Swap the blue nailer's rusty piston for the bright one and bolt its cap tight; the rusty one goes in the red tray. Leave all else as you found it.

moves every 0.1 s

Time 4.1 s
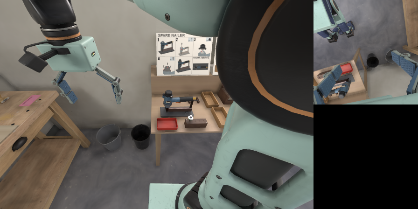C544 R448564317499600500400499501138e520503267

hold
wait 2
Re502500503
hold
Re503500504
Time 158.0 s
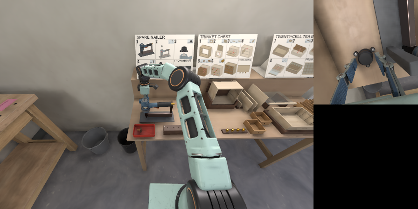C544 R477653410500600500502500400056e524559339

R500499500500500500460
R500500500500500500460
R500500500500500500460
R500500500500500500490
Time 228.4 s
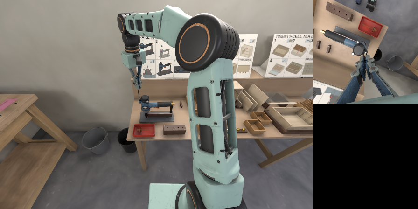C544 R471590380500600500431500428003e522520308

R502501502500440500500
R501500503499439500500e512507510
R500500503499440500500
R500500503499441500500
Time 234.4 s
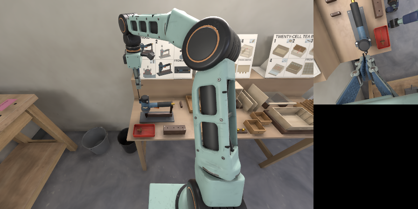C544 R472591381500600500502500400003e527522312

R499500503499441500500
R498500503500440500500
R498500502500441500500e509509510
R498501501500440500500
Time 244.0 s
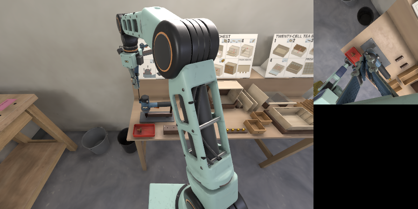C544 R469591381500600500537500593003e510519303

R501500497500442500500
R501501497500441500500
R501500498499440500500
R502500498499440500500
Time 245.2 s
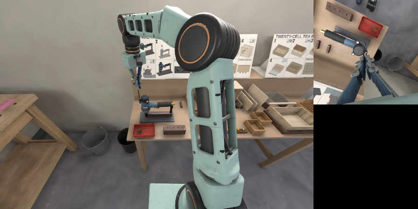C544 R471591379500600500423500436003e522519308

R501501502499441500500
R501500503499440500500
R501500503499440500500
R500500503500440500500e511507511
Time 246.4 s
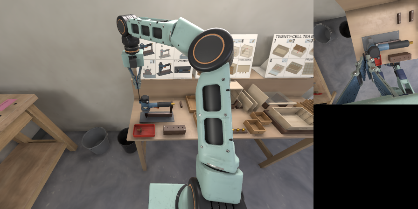C544 R470592382500600500599500511003e531528319

R500504500
hold
hold
R500504500500501500500
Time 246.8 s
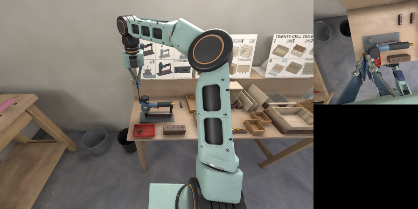C544 R470592382500600500599500515003e531528319

hold
hold
R500501500
R500498500
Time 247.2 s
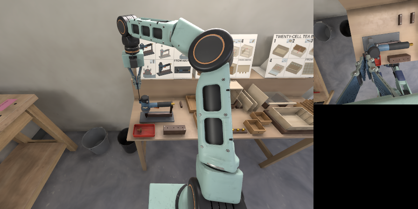C544 R470592382500600500599500515003e531528319

hold
R501500499
R501503499500500500500
R500505500
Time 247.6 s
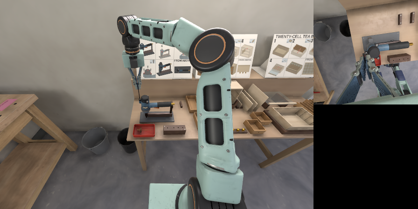C544 R470592382500600500599500514003e532527319

hold
hold
hold
R501501500500522500500
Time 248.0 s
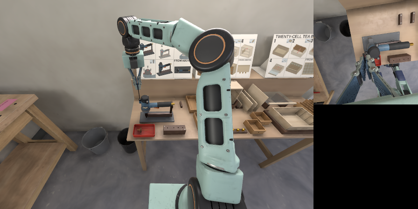C544 R470593382500600500599500510003e532528319

R502501500500544500500
R502501499500552500500e495494493
R502501498501553499500
R502501498501554499500
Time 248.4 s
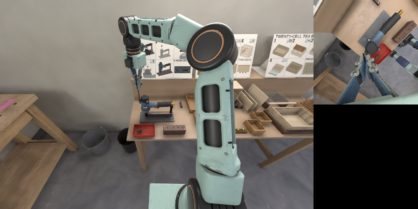C544 R471593382500600500584500446003e529525315

R501501498500554500500
R501501498500552500500
R500501497500553500500
R499501497500553499500
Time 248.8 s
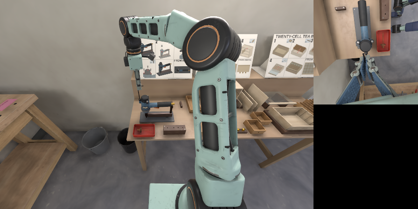C544 R472593381500600500520500402003e526521311

R499501497500553500500
R499501497500553500500e495496495
R498501498500553500500
R498501498500553500500
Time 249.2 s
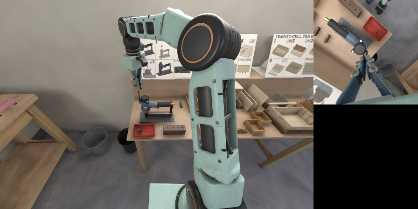C544 R471593380500600500435500424003e523519308

R497501498500551500500
R498501499500542500500
R498501500500532500500
R499501500500527500500
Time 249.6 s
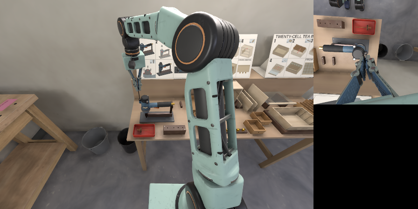C544 R471593379500600500404500471003e520518306

R499501500500527500500
R499501501500527500500
R499501501500527500500
R499501501500527500500
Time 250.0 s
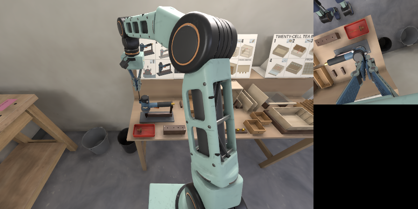C544 R470593379500600500400500510003e518518305

R499501501500525500500
R499501501500520500500
R499501501500514500500
R500501501500511500500
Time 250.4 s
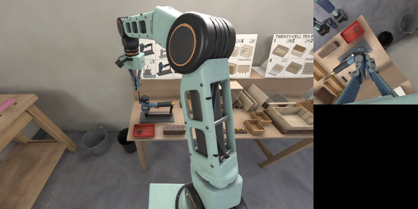C544 R470593379500600501405500532003e517518305

R500501501500510500500
R500501501499510499500
R500501501499510499500
R500501501500511500500
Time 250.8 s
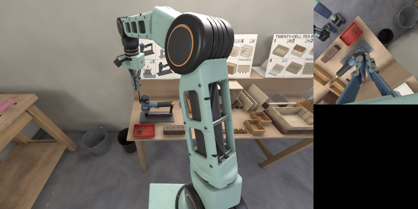C544 R470593379500600500411500545003e516518304

R500501501500511500500
R500501501499510499500
R500501501499510499500
R500501501500511500500
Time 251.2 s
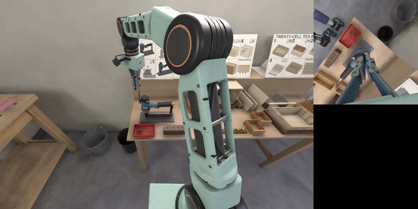C544 R469593379500600500418500557003e516518304

R500501501500511500500
R500501501499511499500
R500501501499511499500
R500501501499510499500
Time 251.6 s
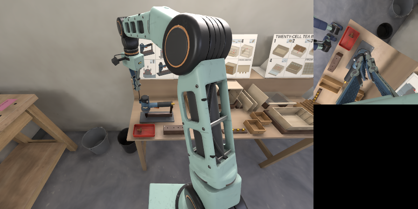C544 R469593380500600501426499567003e515518304

R500501501500510500500
R500501501500511500500
R500501501499511499500
R500501501499511499500
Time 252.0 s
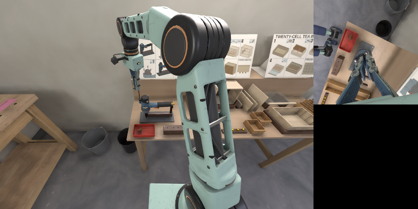C544 R469593380500600501435499576003e514518304

R500501501499511500500
R500501501499511500500
R500501501499511499500
R500501501499512499500
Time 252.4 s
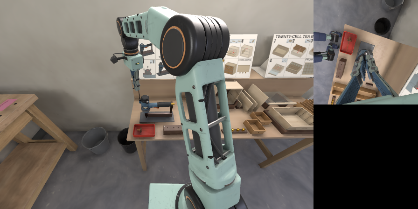C544 R469593380500600501445499584003e514518304

R500501501499512500500
R500500500500497500500
hold
hold
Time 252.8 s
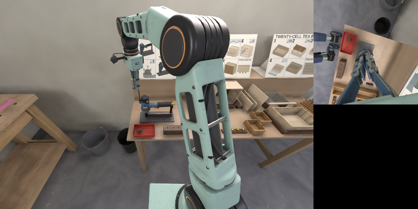C544 R469593380500600501444499583003e514518303

hold
hold
R500501501500494500500
R500500501500490500500
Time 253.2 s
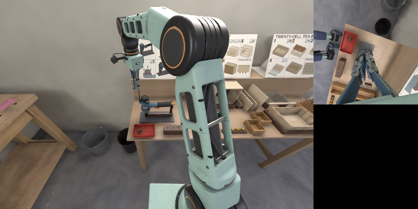C544 R469593380500600500440500580003e514518304

R500496501500492500500
R500491500500493500500
R501484499500475500500
R502482498500454500500
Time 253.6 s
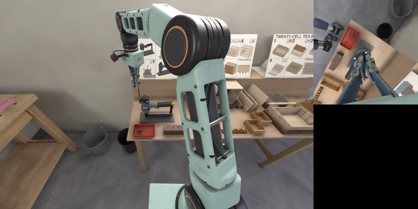C544 R469588380500600500419500559003e514518304

R504489498500444500500
R505497498499441500500
R507500497499442500500
R510500497499442500500
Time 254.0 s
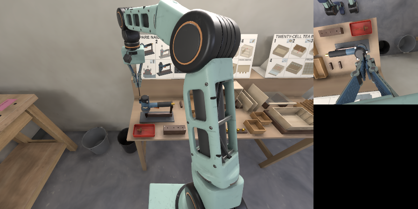C544 R472586378500600500403500476003e519517304

R512499496499442500500
R513500496499441500500
R513500496499442500500
R513501496500442500500e518497498
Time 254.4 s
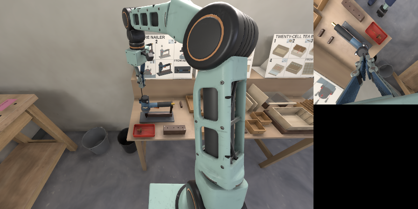C544 R477586377500600500447500415003e524516303

R512500497499442500500
R512500497499441500500
R509500498499441500500
R507500498499441500500
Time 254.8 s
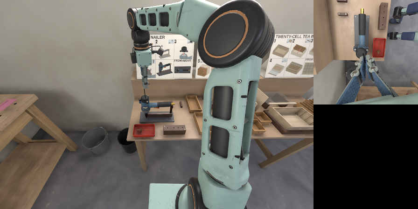C544 R482586376500600500531500405003e531515303

R504500499499441500500
R502501500499441501500
R500502501500442501500
R498504501500446500500
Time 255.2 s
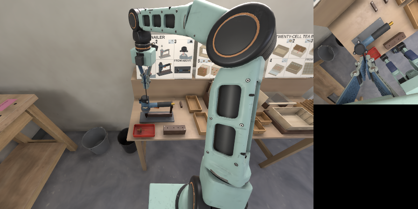C544 R483587376500600500596500472003e536517305

R498505501500466500500
R499505501500487500500
R500503500
R500501500500500500500
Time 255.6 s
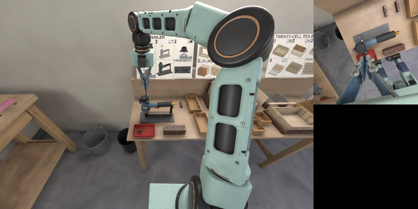C544 R482589376500600500600500493003e537518307

hold
hold
R500504499
R501507499
R501507499
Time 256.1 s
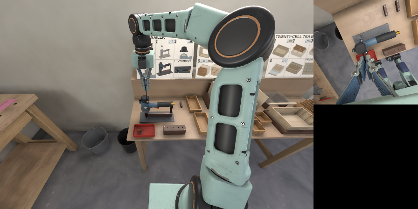C544 R482590376500600500600500493003e537518307

R501504500
R500504500
R500505500
R500504500
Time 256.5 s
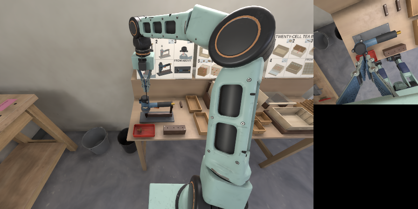C544 R482592376500600500600500493003e538518307

hold
hold
R501501500500524500500
R502501499500549500500
R502501498500559500500e492495492
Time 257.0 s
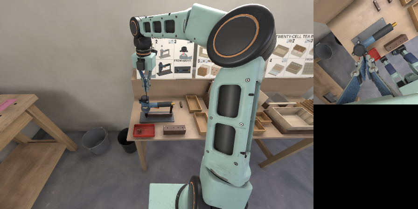C544 R483592376500600500595500469003e536517305

R502501498500560499500
R501501497500560499500
R500501497500560499500
R499501497500560500500
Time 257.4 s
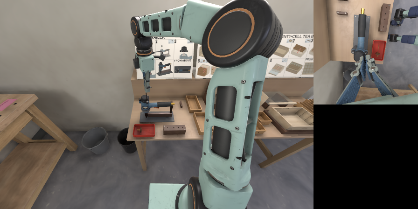C544 R484592375500600500525500403003e532514301

R499501497500559500500
R498501497501559500500
R497501498501560500500
R497501499500560500500
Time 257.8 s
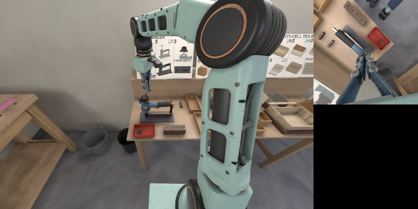C544 R484592373500600500440500420003e528512298

R496501500500560500500
R496501500501560500500
R496501500502559500500
R497501501501560500500
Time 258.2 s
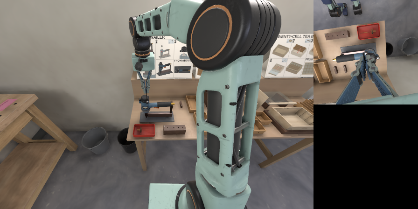C544 R482592373501600499400501496003e524512296

R497501502501560500500
R497501503501559500500
R498501503501559500500
R498501503501560500500
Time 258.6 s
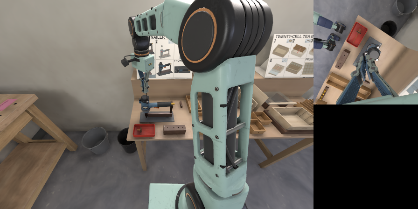C544 R481592373500600499426501567003e520512296

R499501503501560499500e496499499
R499501503501559499500
R501501504501559500500
R501501503501559499500
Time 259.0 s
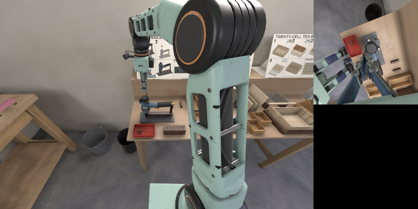C544 R481592375499600499517501598003e518512295

R501500503500555499500
R501497502500532499500
R500493500501503500500
R500493498501473500500
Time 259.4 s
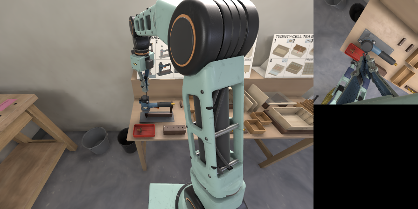C544 R481592375500600500560500580003e516512295

R499496497500451500500
R499500498499442500500
R500500498499441501500
R501500497500441501500
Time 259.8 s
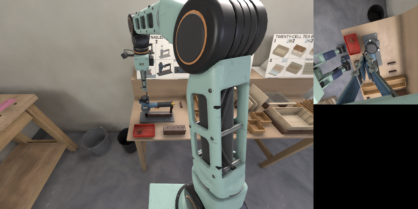C544 R481590374500600500484500599003e519512295

R501500497500441501500
R501500497500440500500
R502500498499441500500
R502500499499440500500
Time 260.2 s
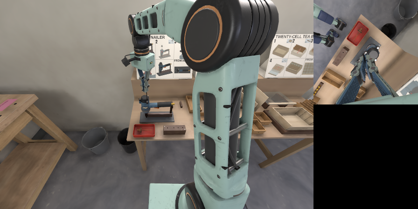C544 R482590373500600500413500550003e522512295

R503500500500441500500
R503500500500440501500e511501503
R503500500499440501500
R503501501499441500500
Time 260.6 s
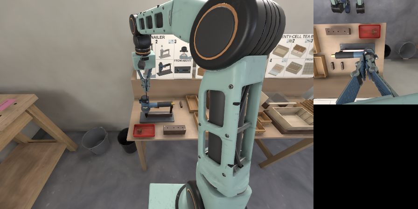C544 R483590373500600500403500474003e526512297

R502501502500441500500
R502500502500439500500
R502500502500440501500
R500500503500441501500
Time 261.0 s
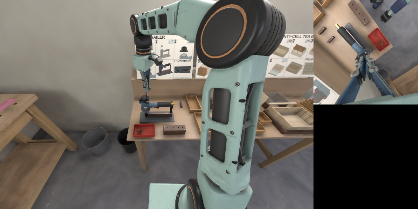C544 R484590374500600500459500409003e529513299

R500500503500440500500
R500500503500440500500e511506511
R499500503499439500500
R499501502499441500500
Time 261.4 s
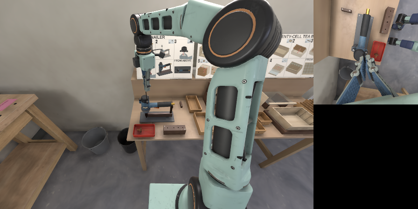C544 R483590375500600500556500417003e533515303

R498501502500442501500
R498501501500445501500
R498501501500451500500
R498504501500470500500
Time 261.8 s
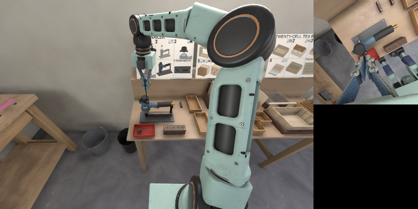C544 R483591376500600500597500476003e537518306

R500506500500490500500
hold
R500502500500500500500
hold
hold
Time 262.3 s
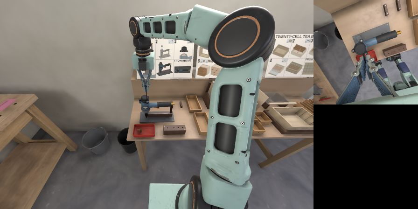C544 R482592376500600500600500493003e538518307

R501501500500525500500
R502501499500550500500
R502501498500559499500
R501501498500560499500
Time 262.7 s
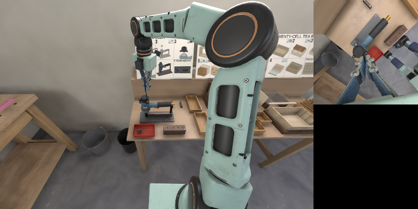C544 R483592376499600500579500439003e534516304

R501501497500558499500
R500501497500559500500
R499501497501559500500
R498501497500560500500
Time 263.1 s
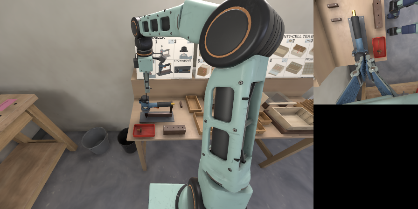C544 R484592374500600500503500400003e530513300

R498501498500560500500
R497501498500559500500
R497501498501560500500
R496501499501559500500
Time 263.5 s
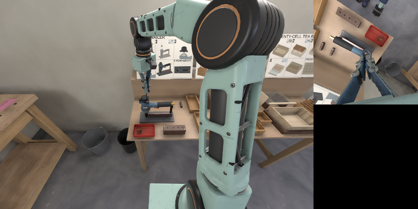C544 R483592373500600500424500435003e526512297

R496501500501559500500e495499498
R496501501500560500500
R497501502501560501500
R497501502501560500500
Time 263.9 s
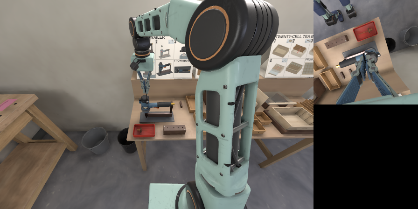C544 R482592373500600499400500508003e523512296

R497501502501560500500
R498501503501559500500
R498501503501559499500
R499501503501559499500
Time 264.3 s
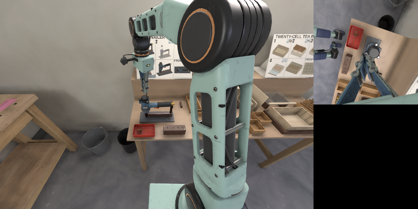C544 R481592374499600499444500583003e520512296

R500501503501559499500
R500501503501559500500
R501501503501559499500
R501500503500555499500
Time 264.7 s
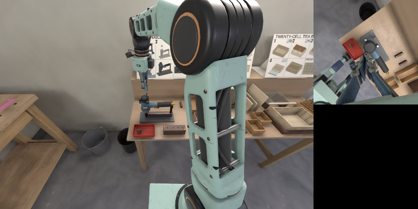C544 R481592375500600500539501592003e516512295

R501497502500531499500
R500493500500502500500
R499493498501473500500
R499496498501452501500
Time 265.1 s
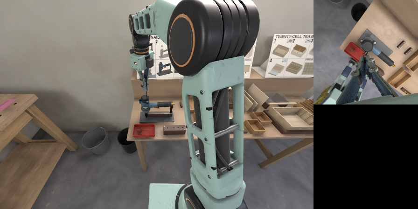C544 R481591375500600499556501583003e516512295

R499500498500441501500
R500500498499440500500
R500500497499440500500
R501501497500440500500
